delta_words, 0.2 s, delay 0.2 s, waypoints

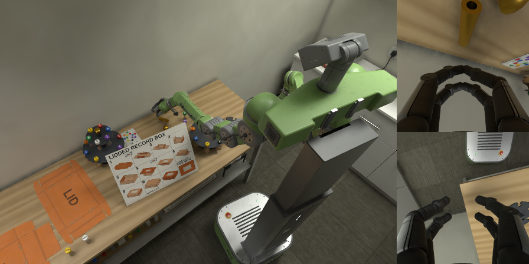R 537 1176 1087, 0 100 0, -90 0 -44, 46, tips 18 -31 146, 18 31 147, -18 31 147, -18 -31 147. L -216 1246 1134, -65 71 28, -41 0 -91, 0, tips 18 6 142, 18 -4 140, -18 -5 141, -18 5 141. Base. Camera 1324, 3 79 61, 100 -4 0

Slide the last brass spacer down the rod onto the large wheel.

R right 1 tipaway 0 open 1t500500501i500499500m500499500r500501500 L right 15 up 28 near 7t500494497i500509495m500511493r500489493 B500500500
